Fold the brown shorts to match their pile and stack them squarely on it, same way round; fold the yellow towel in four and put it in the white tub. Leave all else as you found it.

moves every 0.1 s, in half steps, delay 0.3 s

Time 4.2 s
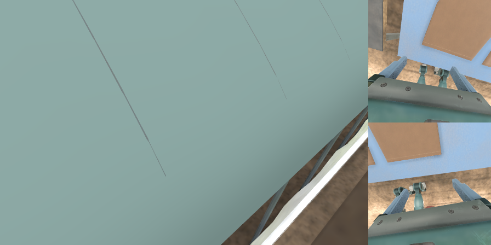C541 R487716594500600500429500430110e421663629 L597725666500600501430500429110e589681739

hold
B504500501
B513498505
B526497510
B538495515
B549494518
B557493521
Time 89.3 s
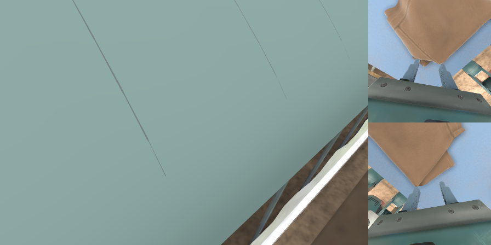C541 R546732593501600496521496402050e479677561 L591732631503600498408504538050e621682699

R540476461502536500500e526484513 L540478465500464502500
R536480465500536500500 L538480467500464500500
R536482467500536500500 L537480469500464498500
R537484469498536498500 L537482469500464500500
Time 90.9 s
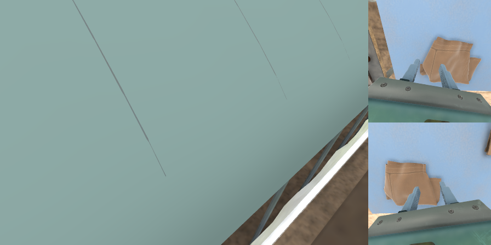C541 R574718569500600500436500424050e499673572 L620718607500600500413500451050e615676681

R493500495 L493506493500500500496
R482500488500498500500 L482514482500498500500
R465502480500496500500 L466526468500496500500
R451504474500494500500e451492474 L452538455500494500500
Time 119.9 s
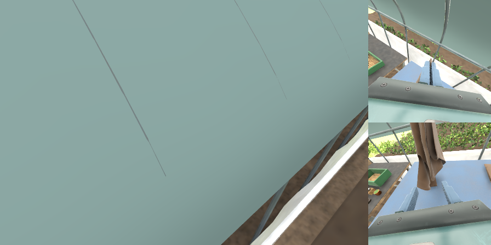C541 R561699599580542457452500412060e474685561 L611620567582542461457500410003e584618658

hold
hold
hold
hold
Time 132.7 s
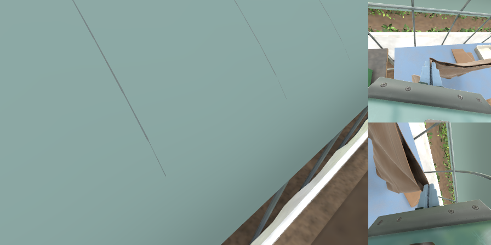C541 R545638555549564441538423448002e454633563 L611638610526564428406500467003e617636713

hold
hold
hold
hold
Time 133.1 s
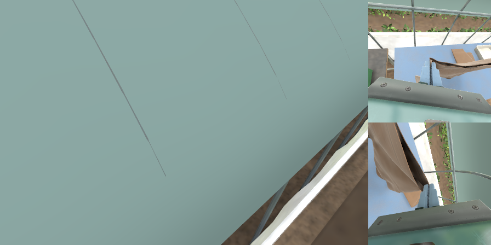C541 R545638555549564441538423448002e454633563 L611638610525564428406500467003e617636713

hold
hold
hold
hold
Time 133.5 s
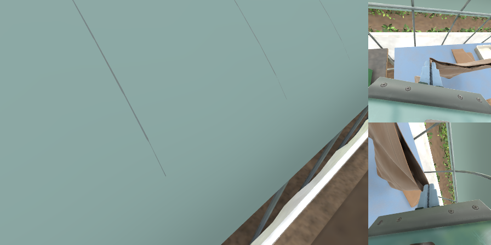C541 R545638555549564441538423448002e454633563 L611638609526564428406500467003e617636713

hold
hold
hold
hold
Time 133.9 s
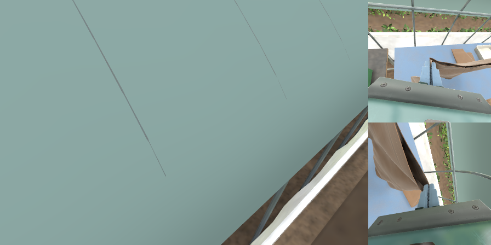C541 R545638555549564441538423448002e454633563 L611638609526564428406500467003e617636713

hold
hold
hold
hold
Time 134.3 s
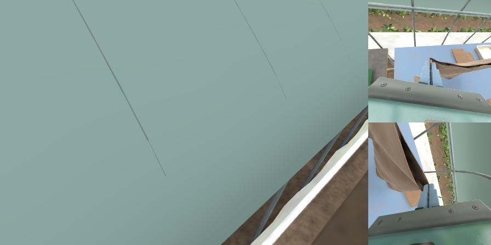C541 R545638555549564441538423448002e454633563 L611638610526564428406500467003e617636713

hold
hold
hold
hold
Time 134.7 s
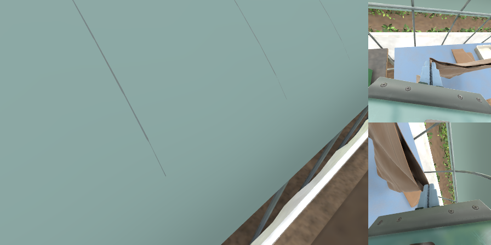C541 R545638555549564441538423448002e454633563 L611638610526564428406500467003e617636713

hold
hold
hold
hold
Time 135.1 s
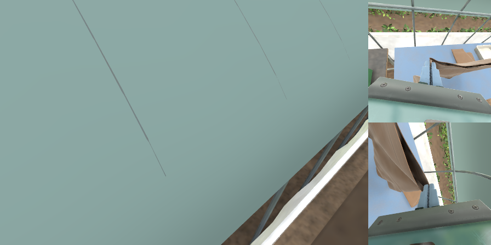C541 R545638555549564441538423448002e454633563 L611638610526564428406500467003e617636713

hold
hold
hold
hold
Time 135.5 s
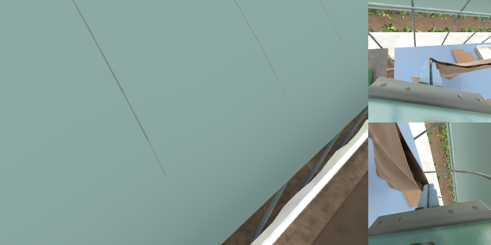C541 R545638555549564441538423448002e454633563 L611638610526564428406500467003e617636713

hold
hold
hold
hold
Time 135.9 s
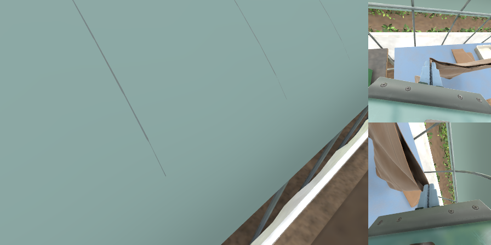C541 R545638555549564441538423448002e454633563 L611638610526564428406500467003e617636713

hold
hold
hold
hold
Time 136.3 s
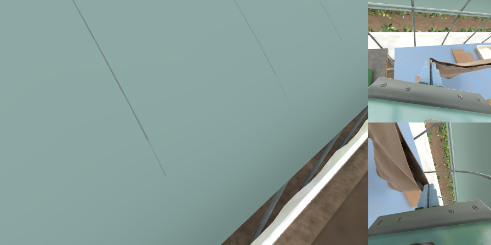C541 R545638555549564441538423448002e454633563 L611638610526564428406500467003e617636713

hold
hold
hold
hold
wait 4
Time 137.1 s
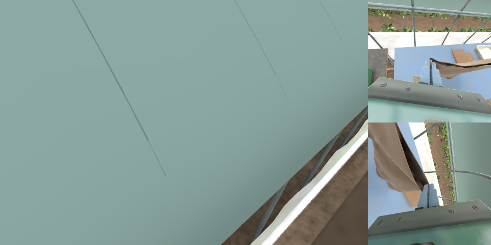C541 R545638555549564441538423448002e454633563 L611638610526564428406500467003e617636713

hold
hold
hold
hold
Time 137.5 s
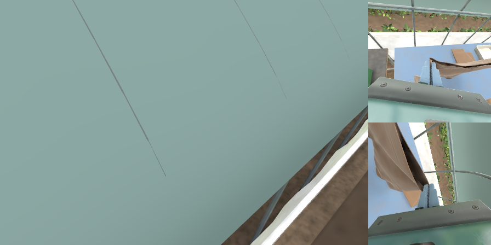C541 R545638555549564441538423448002e454633563 L611638610526564428406500467003e617636713

R495498507502500500500 L495498509500506500500
R488498514504500500500 L490498515500512500500
R483496522506498499500 L485496524500520500500
R477496529508498499500 L481496528500526500500
R476496531508498499500 L480496533500528500500
R476496531508498499500 L478498533502528500500
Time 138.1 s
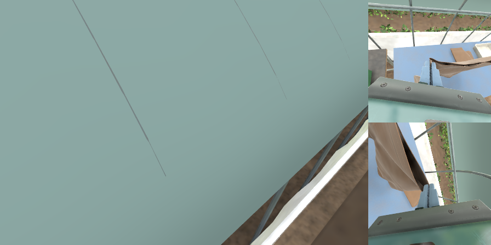C541 R544638557549565442538424447002e453633563 L610637612521564426404500472003e617638716

R476496531510498499500 L478498533502528500500
R475498529510498499500 L478498533500528500500e498512530
R473498529510498499500 L478498533500528500500
R474498531510498499500 L478498533500528500500
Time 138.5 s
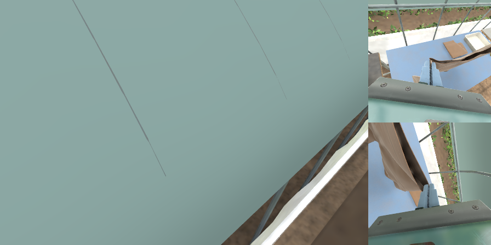C541 R539637564551568447538427443002e450632563 L605637618506565424400500492003e617642722

R474498531508498499500 L476498533500528500500
R475500529508498499500e481496506 L476498533500528500500
R474500531512498499500 L476500533500526500500
R474500531514498500500 L476500535498526500500
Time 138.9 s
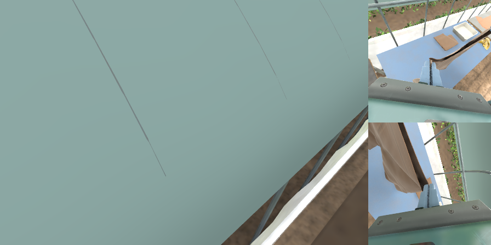C541 R533637570552571453538431438002e446633563 L600636625490564424401500513003e617645727

R472500534516496500500 L474500535498528500500
R472502536518496500500 L474500535498528502500
R472502534518496500500 L472500536498528502500
R472502534518496500500 L472500536496528502500
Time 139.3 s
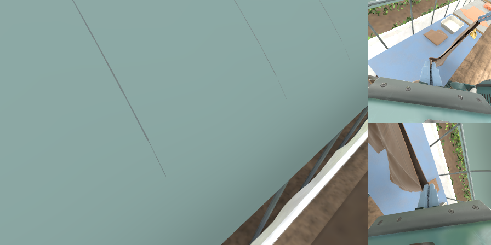C541 R528637577553575460539436433002e442633564 L595636632475563427405500532003e616648731

R472502536518496500500 L472502536496528502500
R470502536518496498500 L474502535496528502500e494508521
R470502534518496498500 L472504536496528502500
R470502534518494500500 L472504536496526500500
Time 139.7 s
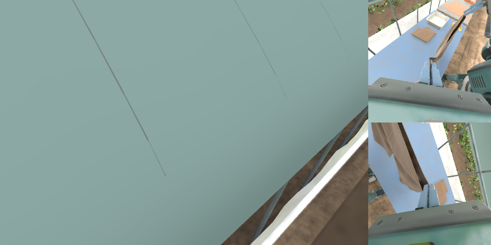C541 R521637584555579472541446426002e438634564 L589636640459561432414499551003e616651735

R474502531518494500500 L474504533498524500500
R479500527516496500500 L479502529498522502500
R484500520512498501500 L482502520498516502500
R488500514 L488502516500512500500
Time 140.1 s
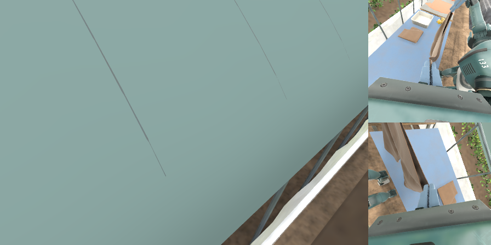C541 R515638592556581485543455422002e433637565 L583637647446558440426500567003e615653738

R493500507504500500500
L500498502500502500500
R500500500
L500500500
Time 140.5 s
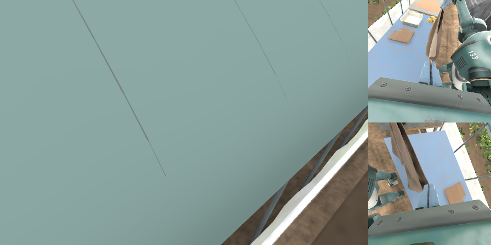C541 R512638596557582491544461419002e431637565 L579638652439557446433500575003e615654739

hold
hold
hold
hold
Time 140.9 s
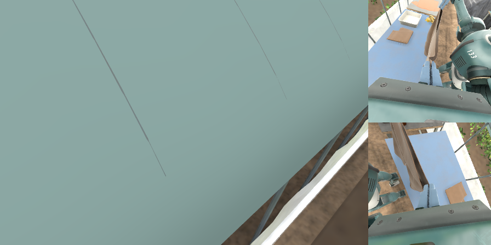C541 R512638596557582492544462419002e431637565 L579638652439557446434500575003e615654739

hold
hold
hold
hold
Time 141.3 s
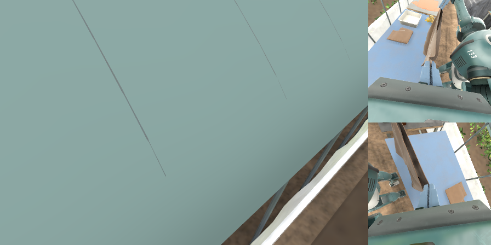C541 R512638596557582492544462419002e431637565 L579638652439557446434500575003e615654739

hold
hold
hold
hold
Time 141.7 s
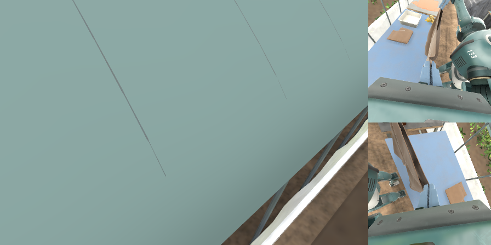C541 R512638596557582492544462419002e431637565 L579638652439557446434500575003e615654739

hold
hold
hold
hold
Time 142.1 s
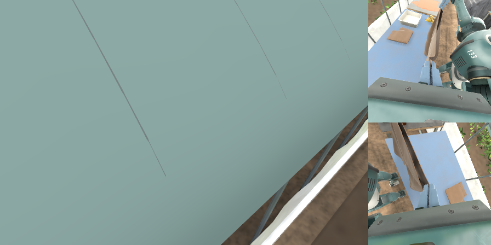C541 R512638596557582492544462419002e431637565 L579638652439557446434500575003e615654739

hold
hold
hold
hold
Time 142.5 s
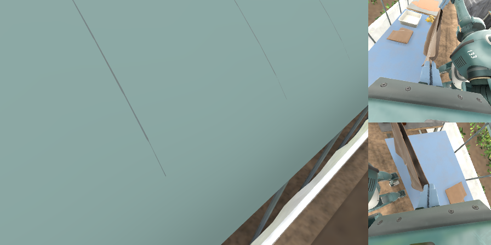C541 R512638596557582492544462419002e431637565 L579638652439557446434500575003e615654739

hold
hold
hold
hold
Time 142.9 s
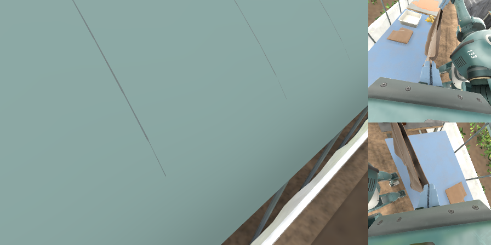C541 R512638596557582492544462419002e431637565 L579638652439557446434500575003e615654739

hold
hold
hold
hold
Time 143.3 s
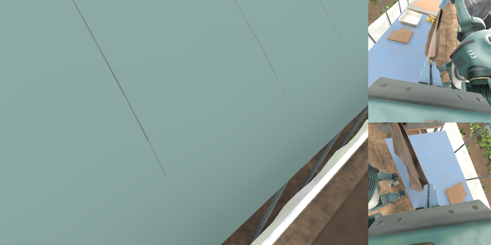C541 R512638596557582492544462419002e431637565 L579638652439557446434500575003e615654739

hold
hold
hold
hold
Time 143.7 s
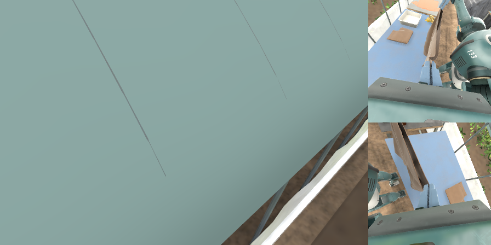C541 R512638596557582492544462419002e431637565 L579638652439557446434500575003e615654739

hold
hold
hold
hold
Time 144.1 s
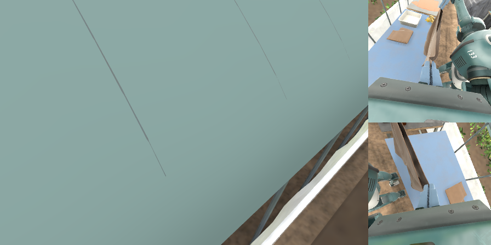C541 R512638596557582492544462419002e431637565 L579638652439557446434500575003e615654739

hold
hold
hold
hold
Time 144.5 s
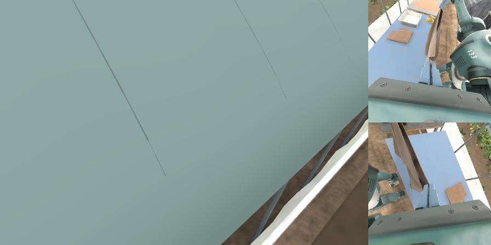C541 R512638596557582492544462419002e431637565 L579638652439557446434500575003e615654739

hold
hold
hold
hold
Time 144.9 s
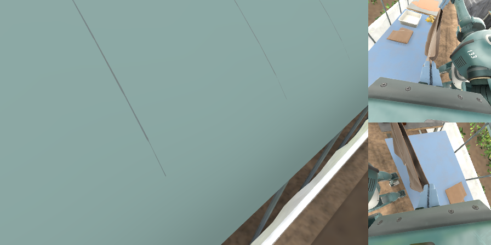C541 R512638596557582492544462419002e431637565 L579638652439557446434500575003e615654739

hold
hold
hold
hold
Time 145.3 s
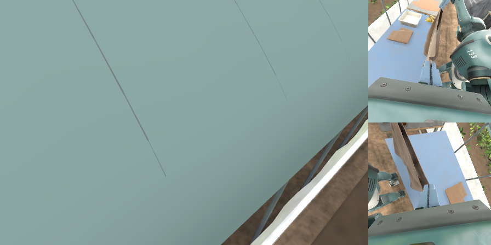C541 R512638596557582492544462419002e431637565 L579638652439557446434500575003e615654739

hold
hold
hold
hold
